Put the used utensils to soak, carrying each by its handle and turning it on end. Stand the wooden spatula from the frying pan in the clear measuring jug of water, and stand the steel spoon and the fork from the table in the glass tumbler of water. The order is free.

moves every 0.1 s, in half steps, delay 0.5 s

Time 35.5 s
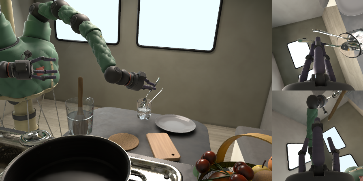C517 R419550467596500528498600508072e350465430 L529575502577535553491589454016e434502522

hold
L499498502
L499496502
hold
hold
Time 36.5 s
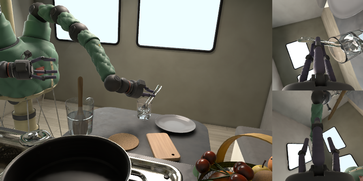C517 R419550467596500528498600508072e350465430 L529584502577535553491589454016e432512522

hold
hold
hold
hold
L496494502
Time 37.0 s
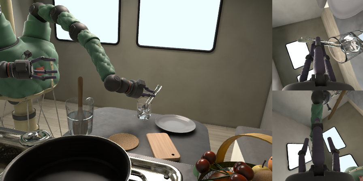C517 R419550467596500528498600508072e350465430 L528584502577535553491588454017e432512522

L488492496
L477486488
L459476475
L443466466e492452474
L434452459
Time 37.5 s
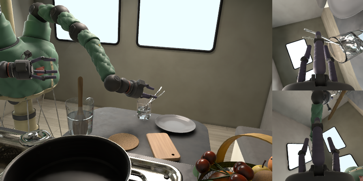C517 R419550467596500528498600508072e350465430 L528584502577535553491588454046e432512522

L432442457
L440432463
L451430472
L469438482
L482452491
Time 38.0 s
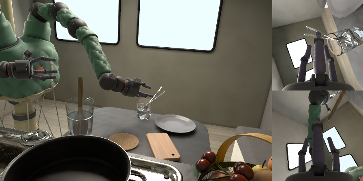C517 R419550467596500528498600508072e350465430 L522581497578535553491588454046e431506519

L493470500
hold
hold
hold
hold
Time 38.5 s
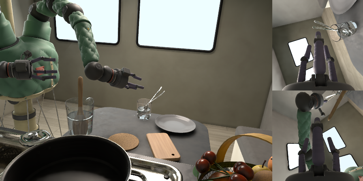C517 R419550467596500528498600508072e350465430 L510567489578535552491588454046e427489514

hold
hold
hold
hold
hold
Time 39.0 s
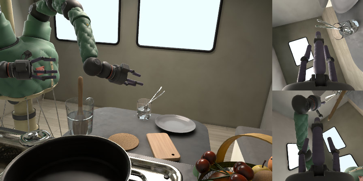C517 R419550467596500528498600508072e350465430 L509564488577535553491588454046e427486514

hold
hold
hold
hold
hold
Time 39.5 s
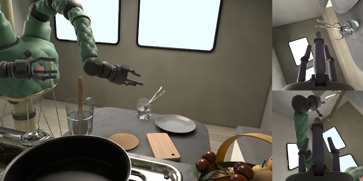C517 R419550467596500528498600508072e350465430 L509564488577535553491588454046e427486514

hold
hold
hold
hold
hold
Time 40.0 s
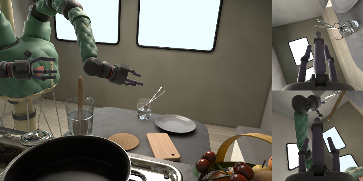C517 R419550467596500528498600508072e350465430 L509564488577535553491588454046e427486514

done
